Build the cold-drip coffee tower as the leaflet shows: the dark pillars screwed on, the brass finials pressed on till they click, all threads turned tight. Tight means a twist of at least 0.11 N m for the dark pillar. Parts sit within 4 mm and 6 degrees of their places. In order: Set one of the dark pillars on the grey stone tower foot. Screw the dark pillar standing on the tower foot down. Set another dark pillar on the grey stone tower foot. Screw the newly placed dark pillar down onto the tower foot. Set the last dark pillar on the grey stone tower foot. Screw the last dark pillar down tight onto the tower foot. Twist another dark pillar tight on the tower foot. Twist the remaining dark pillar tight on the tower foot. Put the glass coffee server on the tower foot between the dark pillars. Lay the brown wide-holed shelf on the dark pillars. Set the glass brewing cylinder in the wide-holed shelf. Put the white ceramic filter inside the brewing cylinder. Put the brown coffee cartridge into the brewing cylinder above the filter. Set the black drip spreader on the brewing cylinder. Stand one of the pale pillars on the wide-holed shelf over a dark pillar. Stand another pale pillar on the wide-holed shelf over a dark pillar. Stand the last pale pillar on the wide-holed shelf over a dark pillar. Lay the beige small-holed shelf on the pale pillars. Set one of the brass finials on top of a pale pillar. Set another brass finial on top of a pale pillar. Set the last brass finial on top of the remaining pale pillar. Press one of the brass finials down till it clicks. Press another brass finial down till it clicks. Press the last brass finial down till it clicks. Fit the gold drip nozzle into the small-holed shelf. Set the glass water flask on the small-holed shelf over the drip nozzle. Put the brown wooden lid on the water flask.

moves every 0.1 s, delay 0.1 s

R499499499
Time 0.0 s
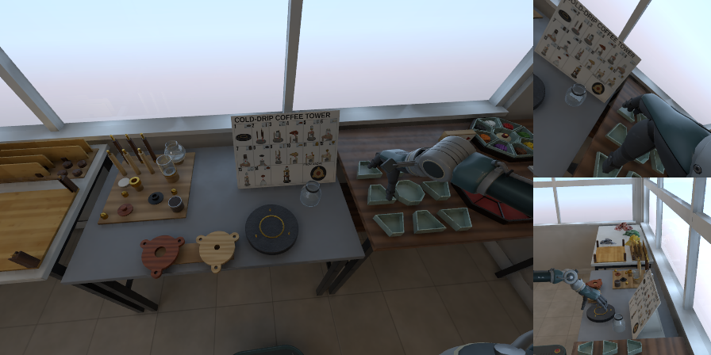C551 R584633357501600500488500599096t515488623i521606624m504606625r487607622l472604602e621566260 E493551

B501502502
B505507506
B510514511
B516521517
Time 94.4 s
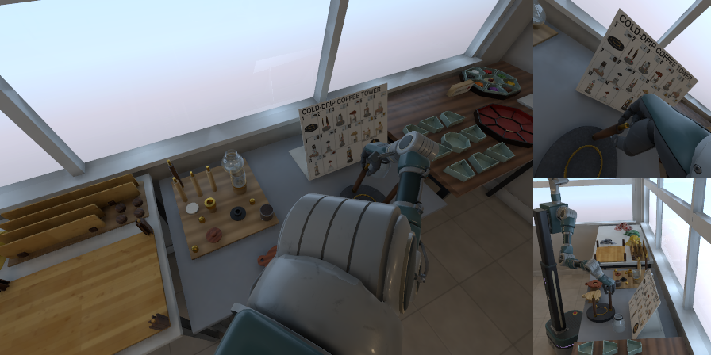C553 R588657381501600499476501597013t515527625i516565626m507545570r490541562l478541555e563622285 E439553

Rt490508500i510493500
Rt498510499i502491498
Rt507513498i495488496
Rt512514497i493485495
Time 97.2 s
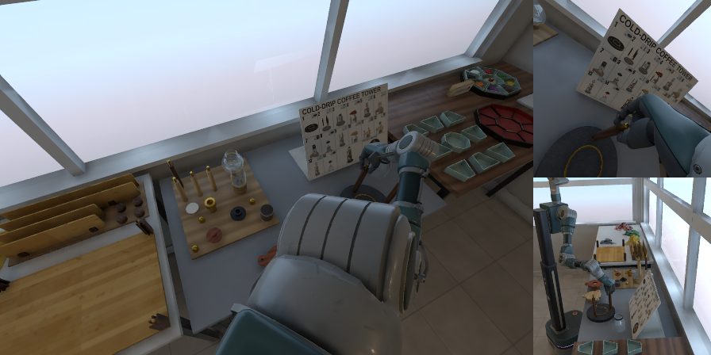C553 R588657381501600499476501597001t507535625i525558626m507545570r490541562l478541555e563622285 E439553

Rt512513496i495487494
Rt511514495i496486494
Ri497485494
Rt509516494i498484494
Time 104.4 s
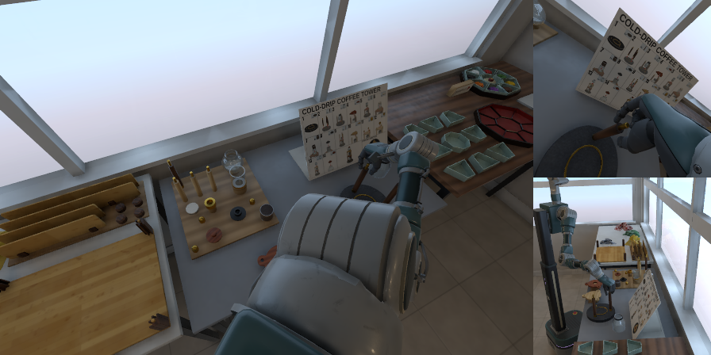C553 R588657381501600499476502597006t502531625i528560626m507545570r490541562l478541555e563622285 E439553

Rt512514498i493485495
Rt513508499i494488496
hold
Rt512508498
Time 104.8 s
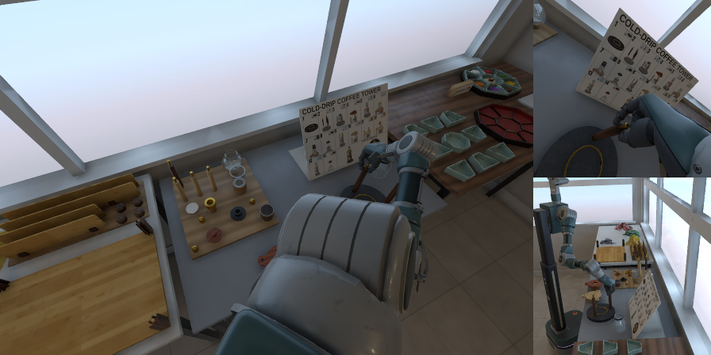C553 R588657381501600499476501597000t505538625i526557626m507545570r490541562l478541555e563622285 E439553

Rt512510496i495487494
Rt512511496i494487494
Rt512512495
Rt511514495i495486494
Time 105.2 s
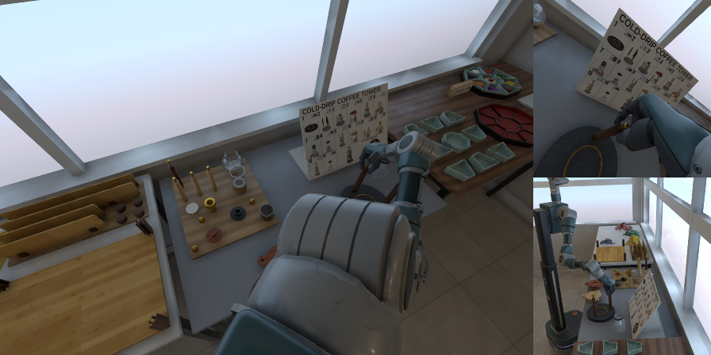C553 R588657381501600499476501597003t508534625i523559626m507545570r490541562l478541555e563622285 E439553

Rt510516494
hold
Rt502499500i499501500
Rt501496500i500504500
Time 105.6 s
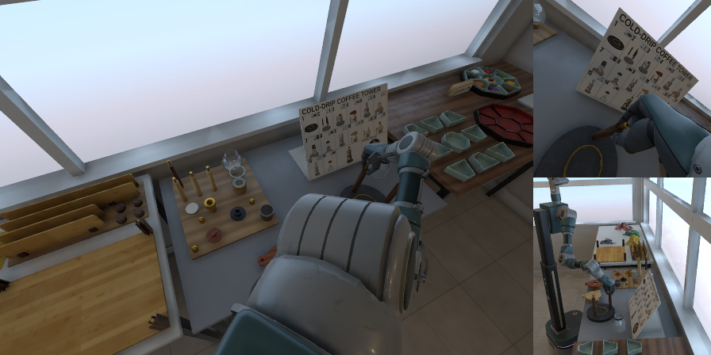C553 R588657381501600499476501597006t516532625i515561626m507545570r490541562l478541555e563622284 E439553

Rt500495500i499504500
Rt497496500i503503500
Rt491499500i508500500
Rt486504500i512496500
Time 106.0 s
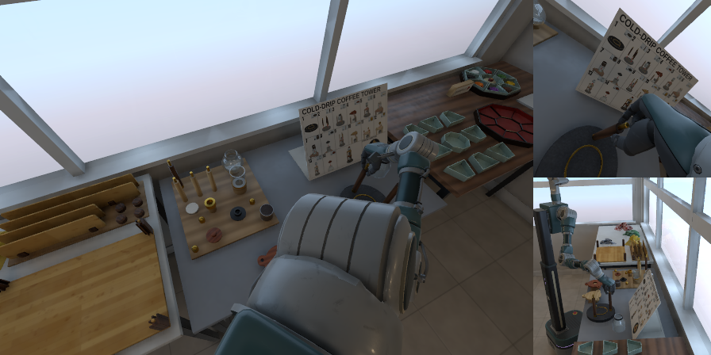C553 R588657381501600499476501597013t515527625i517565626m507545570r490541562l478541555e563622285 E439553

Rt487507500i512493500
Rt494509499i505492499
Rt504512499i498489498
Rt511514498i493486495
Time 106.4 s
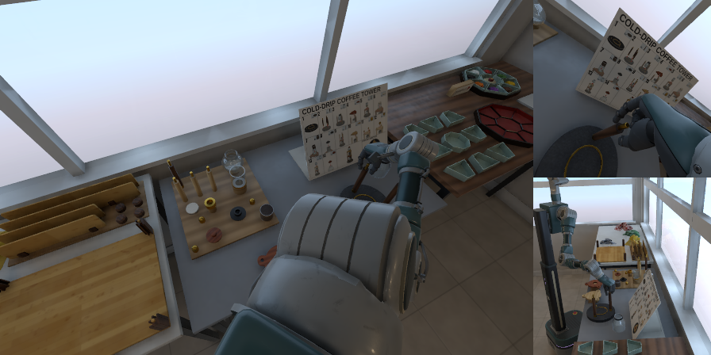C553 R588657381501600499476502597004t501533625i529559626m507545570r490541562l478541555e563622285 E439553

Rt513509499
Rt512508499
Rt512508498i495489495
Rt512509497i494488495
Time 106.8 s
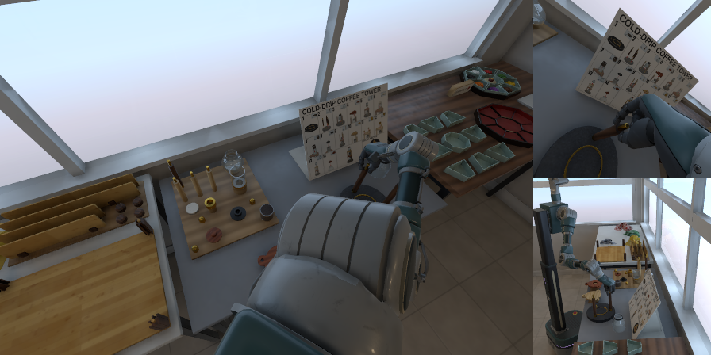C553 R588657382501600499476501597000t505537625i526557626m507545570r490541562l478541555e563622285 E439553

Rt512510496
Rt512512495i495486494
Rt511514495i496486494
hold
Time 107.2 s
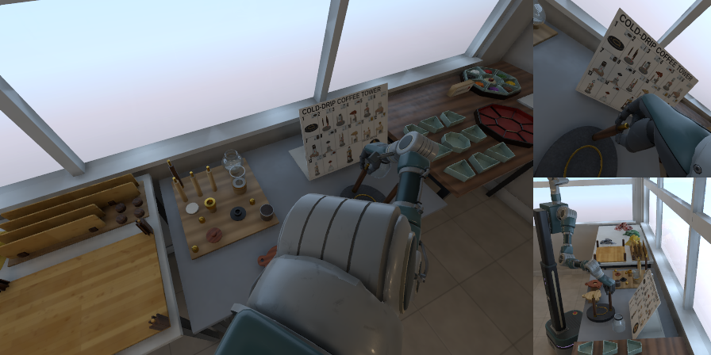C553 R588657381501600499476501597005t511533625i521560626m507545570r490541562l478541555e563622285 E439553

Rt509516495
Rt503499500i498500500
Rt502497500i498502500
Rt501495500i498504500
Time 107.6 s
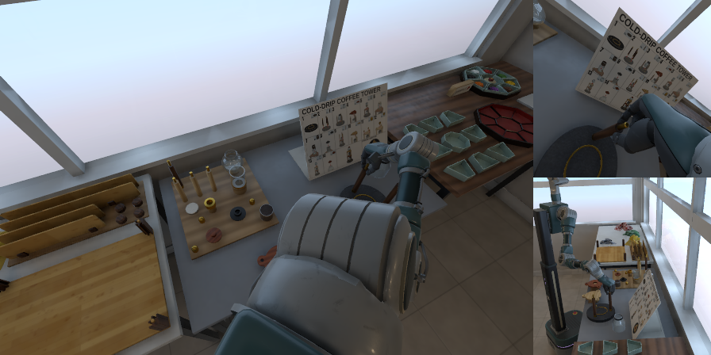C553 R588657381501600499476501597006t515532625i517561626m507545570r490541562l478541555e563622285 E439553

Rt499496499i500503499
Rt493498500i506501500
R499500500t488502500i511498500
Rt486506500i513494500
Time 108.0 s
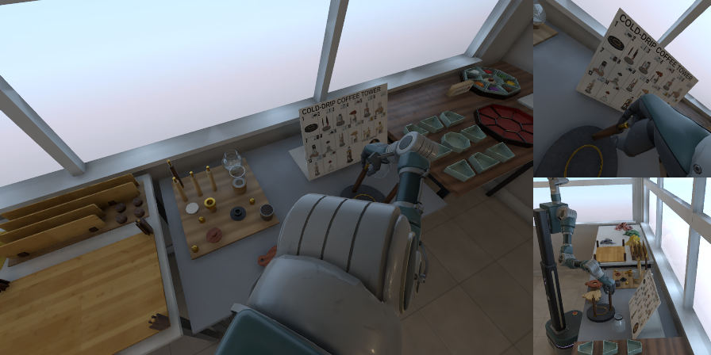C553 R588657381501600499476502597013t512527625i518565626m507545570r490541562l478541555e563622285 E439553

Rt491508500i508493500
Rt500510499i501491498
Rt509514498i495487496
Rt512515498i493485495
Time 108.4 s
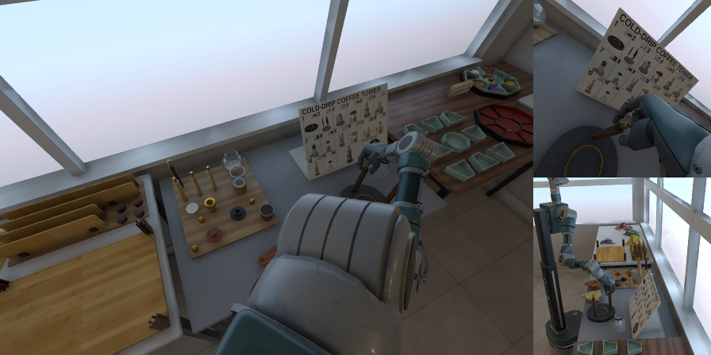C553 R588657381501600499476502597002t502534625i529558626m507545570r490541562l478541555e563622285 E439553

Rt512508499i494488496
hold
Rt512508498i494488495
Rt512510497
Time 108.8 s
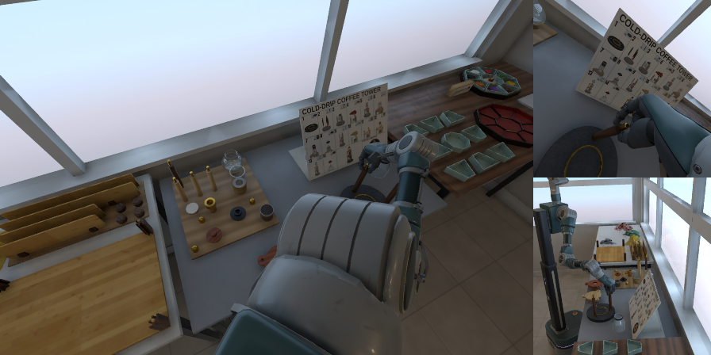C553 R588657382501600499476501597000t505537625i526557626m507545570r490541562l478541555e563622285 E439553

Rt512511496i494487494
Rt512513495
Rt512514495i496486494
hold
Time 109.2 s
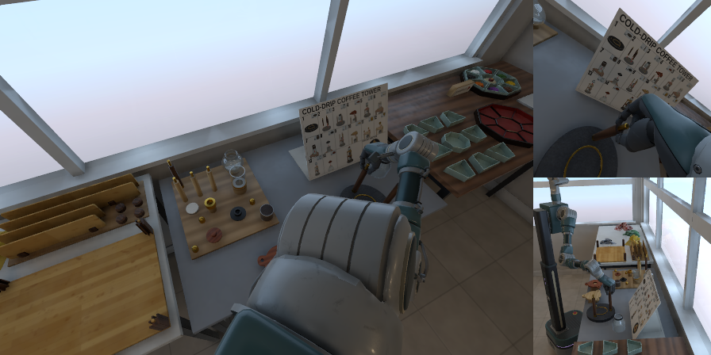C553 R588657382501600499476501597004t510533625i520560626m507545570r490541562l478541555e563622285 E439553

Rt509516495
Rt503498500i499501500
Rt502495500i499504500
Ri500504500
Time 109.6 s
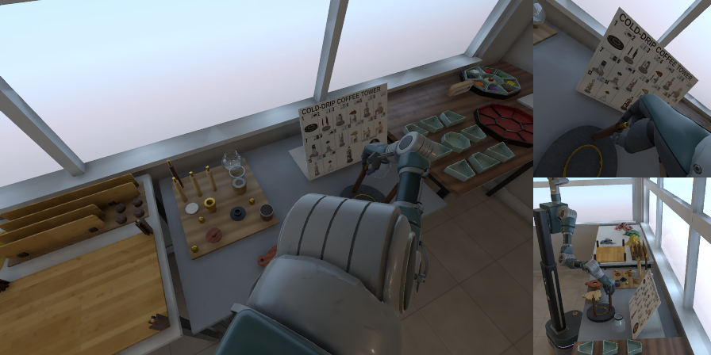C553 R588657381501600499476501597006t515532625i515561626m507545570r490541562l478541555e563622285 E439553

Rt496497499i503503499
Rt489501500i509499500
Rt486505500i513496500
Rt488507500i512494500
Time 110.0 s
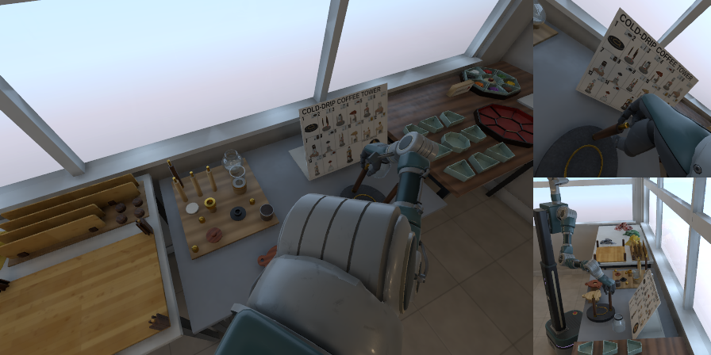C553 R588657381501600499476502597012t509528625i521564625m507545570r490541562l478541555e563622285 E439553

Rt496509499i504492499
Rt506512499i497488498
Rt511514498i492485496
Rt513508499i493488496
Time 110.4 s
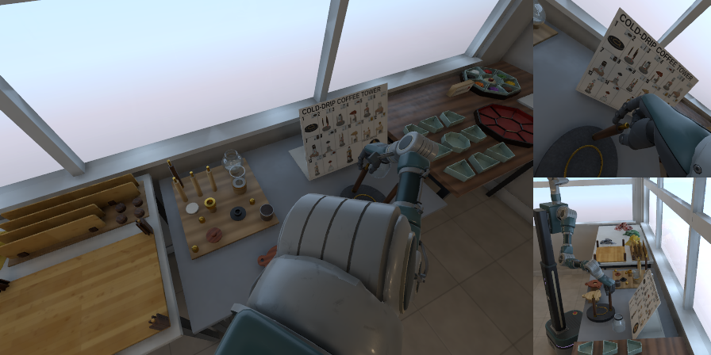C553 R588657381501600499476501597000t503537624i528557625m507545570r490541562l478541555e563622285 E439553

hold
Rt512509498
Rt512511497i496488495
Rt512512496i495488494
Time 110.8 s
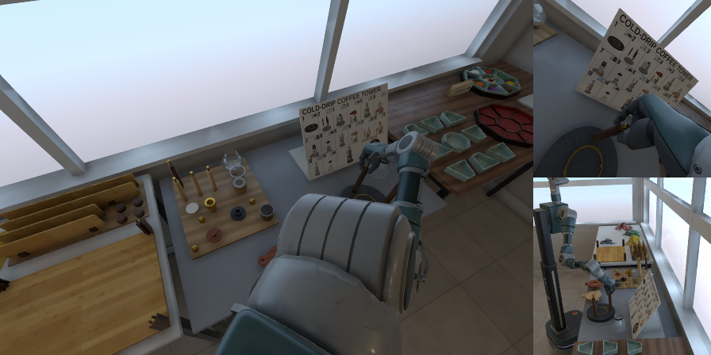C553 R588657382501600499476501597001t506535625i525558626m507545570r490541562l478541555e563622285 E439553

Ri495487494
Rt511514495i495486494
Rt510515494
Rt509516494
